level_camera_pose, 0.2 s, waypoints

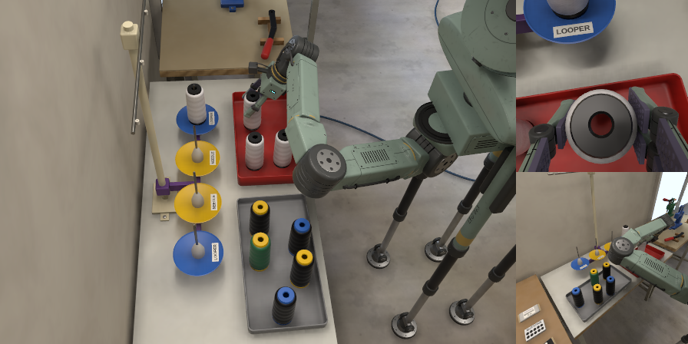R 5 1133 1053, -52 85 4, 9 0 100, 50. Camera 1249, 2 81 58, 100 -2 0
R501783513448585504509500600050

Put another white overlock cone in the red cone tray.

R501790513448585505509500600041
